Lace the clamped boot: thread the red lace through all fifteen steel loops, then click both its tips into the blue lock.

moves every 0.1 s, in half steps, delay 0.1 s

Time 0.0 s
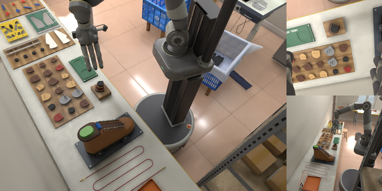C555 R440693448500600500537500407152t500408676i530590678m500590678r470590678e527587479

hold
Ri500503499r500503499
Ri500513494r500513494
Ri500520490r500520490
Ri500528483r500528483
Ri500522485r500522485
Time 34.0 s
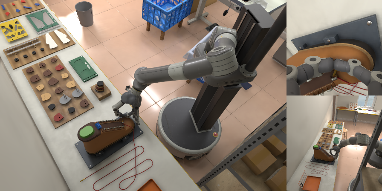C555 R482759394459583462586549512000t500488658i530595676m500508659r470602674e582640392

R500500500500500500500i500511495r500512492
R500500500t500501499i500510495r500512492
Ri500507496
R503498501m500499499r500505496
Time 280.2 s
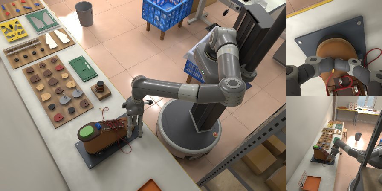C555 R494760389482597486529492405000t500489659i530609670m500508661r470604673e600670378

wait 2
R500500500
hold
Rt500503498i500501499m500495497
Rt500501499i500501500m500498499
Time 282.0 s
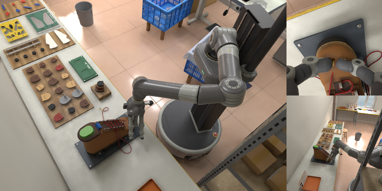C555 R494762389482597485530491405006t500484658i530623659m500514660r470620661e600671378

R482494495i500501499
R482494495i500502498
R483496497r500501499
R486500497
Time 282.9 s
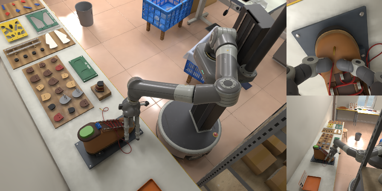C555 R489761388482597486530491405006t500484658i530623659m500514660r470623658e596671379

hold
Rm500495500
Rt500504500i500502498m500496500
Rt500501499i500501499m500497498r500500499
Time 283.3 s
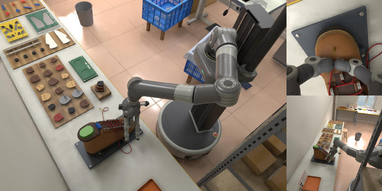C555 R489761388482597486530491405000t500488658i530622659m500510660r470623658e596671379

Rt500502498i500498502m500495497r500497503
Ri500496504r500495504
Rt500502499i500495504r500495504
R499488506498502501500i500495504r500496503
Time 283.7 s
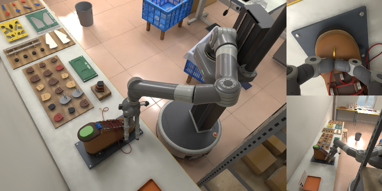C555 R489761388482597486530491405000t500489658i530620662m500508660r470619662e596671379

R497468514498504501500i500495503r500494504
R486448533494510502500i500496503e487472506
R467438555489518502500i500497502r500495504
R451432575488526503500i500495503r500494504
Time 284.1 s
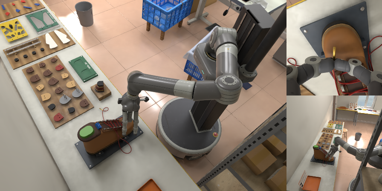C555 R487755391480597484526490404000t500489658i530613666m500508660r470612667e595668380

R441420589484530505500i500497502r500496502e444446527
R437414597483534507500i500497502r500500499e437444535
R435412601483534507500i500496502r500499500e434444541
R432410600483534507500i500497501r500497502e435442547
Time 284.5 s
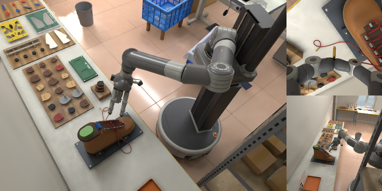C555 R473735412471593478502477403000t500489658i530609669m500508660r470609669e583656385

R433410599483536507500e439442552
R438412596483534507500i500499501e443450552
R441418592483532507500e448460551
R452442546480532506500
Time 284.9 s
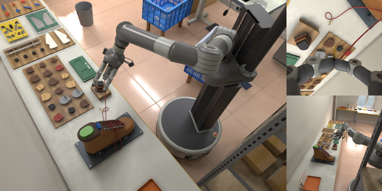C555 R458716434461588474478464409000t500489658i530606670m500508660r470605671e569643396

R470482472477534505500
R488516410477534505500
R501536375477532505500e561524450
R506546364476530504500e567534446
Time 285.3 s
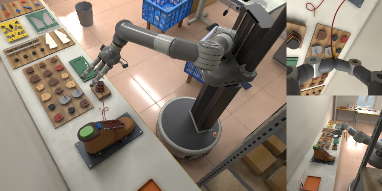C555 R452713425451582471458448425000t500489658i530605671m500508660r470605671e569640399

R508550360474528505500e568538450
R509548365474526505500e565538457
R511544371477526505500e561538462
R515538385483520504500e557536467
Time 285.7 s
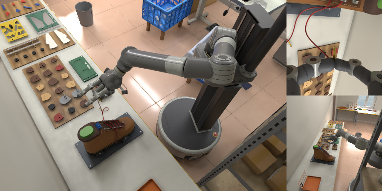C555 R453722399443576468447436444000t500489658i530605671m500508660r470605671e583647388

R527532406489512502500e553528475
R532524429494506502500e547520481
R533520445e541516485
R527520458e531514489
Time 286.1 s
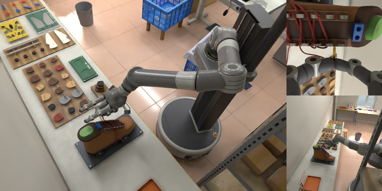C555 R459729377438572467442431457000t500489658i530605671m500508660r470605671e594653383

R520520468e522514493
R511514481
R504506492500498500500
hold
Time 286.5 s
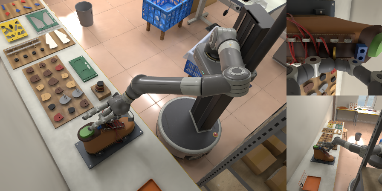C555 R463733371438572468442431457000t500489658i530605671m500508660r470605671e600656381

hold
hold
hold
hold
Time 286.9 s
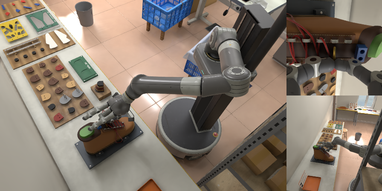C555 R463733371438572467443431457000t500489658i530605671m500508660r470605671e599656381

hold
hold
hold
hold
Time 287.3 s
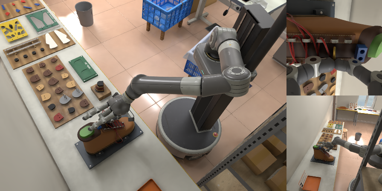C555 R463733371438572467443431457000t500489658i530605671m500508660r470605671e599656381

hold
hold
hold
R501504494
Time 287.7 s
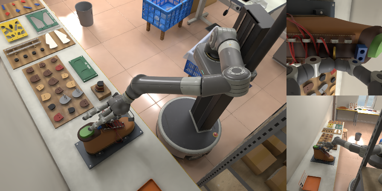C555 R463733371438572467443431457000t500489658i530605671m500508660r470605671e599656381

R505506489501500502500
R507506486
R507504486504500502500
R508500487506502501500
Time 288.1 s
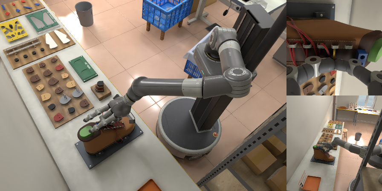C555 R464734368438571468443430456000t500489658i530605671m500508660r470605671e601657381

R508498487506502501500
R508500487502498503500
R508502490499492503500
R506502494492484496500e483492504
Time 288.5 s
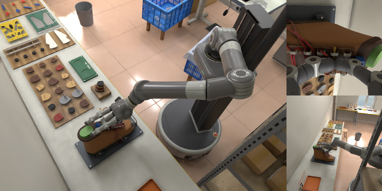C555 R466734365437571469445431454000t500489658i530605671m500508660r470605671e604658380

R501500497486482493500
R498500497489488495500
R501500497496494498500
hold
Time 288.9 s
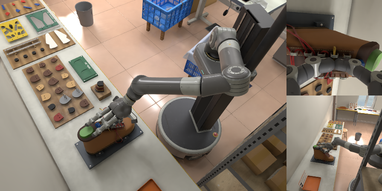C555 R466734365443571458447429453000t500489658i530605671m500508660r470605671e599655381

hold
hold
Ri500501499m500496498r500501499
Rt500499500i500507495m500500499r500508495
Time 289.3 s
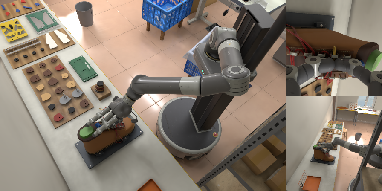C555 R466734365443571458447429453000t500489658i530605671m500508660r470605671e599655381

Rt500496500i500515490m500504500r500516489
Rt500495500i500516489m500506500r500517488
Rt500494500i500513490r500512490
Rt500495501
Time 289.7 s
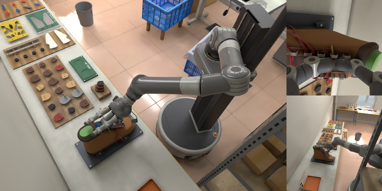C555 R466734365443571458447429453002t500486657i530620661m500512660r470621660e599655381

Rt500495501i500503497
Rt500496502m500502501
Ri500501499
Rt500497502i500503497m500502501
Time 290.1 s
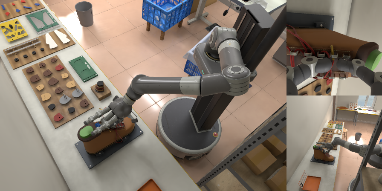C555 R466734365443571458447429453008t500483657i530622659m500514660r470624657e599655381

R503498501
R511488505504496502500
R515480509512488507500
R515478512523476513500t500501500m500499500
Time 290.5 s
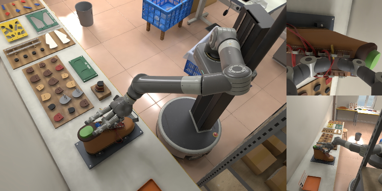C555 R468732365444571458450430450011t500481658i530622659m500515661r470624657e600654381

R511484509535462520500t500502500e524528489
R509490503545450528500t500502499e523550485
R511494498551442531500e522554486
R509496496554438531500e514556488
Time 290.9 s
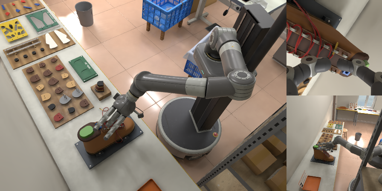C555 R470729367444572460477440424009t500482658i530622659m500515660r470624657e605659379

R508498497554438531500t500501500e517564489
R507500496554438531500e512564492
R507502493556436530500e511562495
R506502494555436529500e507562496
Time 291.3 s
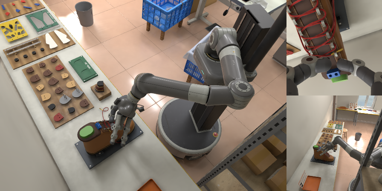C555 R472729366444575464530477407008t500483658i530622659m500515660r470625657e608673377

R506502494554436527500e504566499
R506502494554434527500
R507504496554434527500
R504502495554434527500e499556506
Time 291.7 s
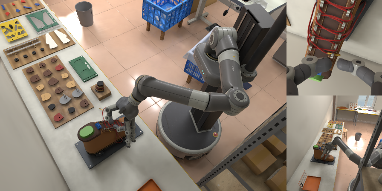C555 R474729365445577468571524434008t500483658i530622659m500515660r470625657e609686377

R504502495554434524500
R504502495554434524500e491560511
R501504494553436522500e495550511
R498508494550438522500e497528507
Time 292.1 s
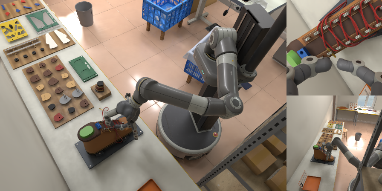C555 R475730364444579474582558501008t500483658i530622659m500515660r470625657e609699379

R497510492544444519500e498506501
R494510494535456513500e497498499
R494508494524470508500e497496499
R496504498511486505500e500498500
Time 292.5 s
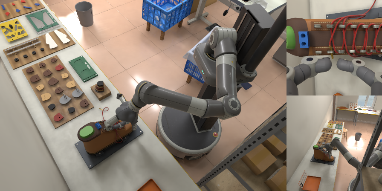C555 R474732362444580477564559549008t500483658i530622659m500515660r470625657e608702379

hold
Ri500504496
hold
R497504499499498498500
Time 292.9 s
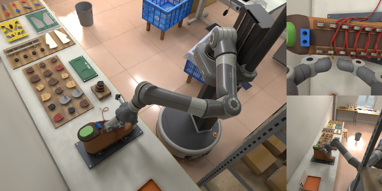C555 R474732362444580477562559552008t500483658i530622659m500515660r470625657e608702379

R492510496495494496500
R487514494491492494500
R487512494
R492508496496498498500
